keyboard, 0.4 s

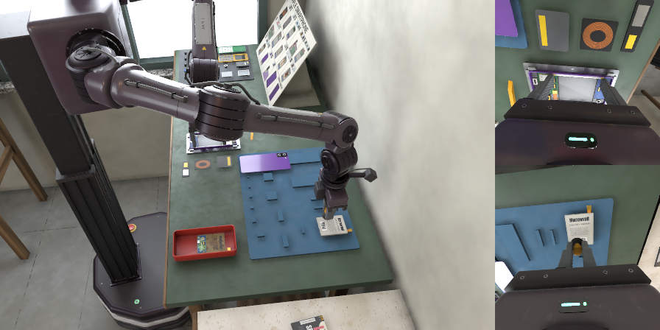R 197 875 658, 0 100 0, 11 0 -99, 16. L -151 920 991, 0 100 4, -100 0 -10, 90. Base. Camera 947, -2 72 69, 100 2 0

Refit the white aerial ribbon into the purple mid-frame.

R> x16 L> r17
